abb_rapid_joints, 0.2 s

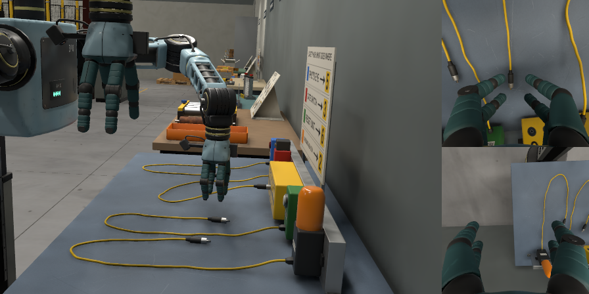R joints 20 106 5 125 -63 101 126, 327 -348 317, 0 0 -100, 0 100 0, 112, tips 19 -66 131, 19 66 131, -19 66 131, -19 -66 131. L joints 95 29 -111 98 -89 71 152, 457 89 74, 0 1 -100, 12 99 1, 30, tips 19 23 131, 19 -23 131, -19 -23 131, -19 23 131. Torso joints 716. Base. Camera 527 -1040 427, -5 98 -21, 100 6 4
T_ROB_R: MoveAbsJ [20.0,105.6,5.0,125.3,-62.7,101.4,125.9], vmax, fine, tool0;
T_ROB_R: g_MoveTo 111.7;
T_ROB_R: Set_thumb [18.6,-65.8,131.2];
T_ROB_R: Set_index [18.6,65.7,131.2];
T_ROB_R: Set_middle [-18.6,65.7,131.2];
T_ROB_R: Set_ring [-18.6,-65.7,131.2];
T_ROB_L: MoveAbsJ [94.9,28.9,-111.4,98.2,-88.5,70.9,151.6], vmax, fine, tool0;
T_ROB_L: g_MoveTo 30.3;
T_ROB_L: Set_thumb [18.6,23.2,130.9];
T_ROB_L: Set_index [18.6,-23.3,131.3];
T_ROB_L: Set_middle [-18.6,-23.3,130.9];
T_ROB_L: Set_ring [-18.6,23.4,130.9];
Set_torso [715.9];
Set_base [0.0,0.0,0.0];

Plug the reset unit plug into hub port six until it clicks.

T_ROB_R: MoveAbsJ [20.0,105.7,5.1,125.3,-62.7,101.3,126.0], vmax, fine, tool0;
T_ROB_L: MoveAbsJ [91.4,26.6,-113.0,96.7,-91.5,67.6,151.9], vmax, fine, tool0;
T_ROB_L: g_MoveTo 30.1;
T_ROB_L: Set_thumb [18.5,23.8,130.9];
T_ROB_L: Set_index [18.6,-22.9,131.1];
T_ROB_L: Set_middle [-18.6,-22.9,130.8];
T_ROB_L: Set_ring [-18.6,23.8,131.2];
Set_base [-0.1,0.0,0.0];
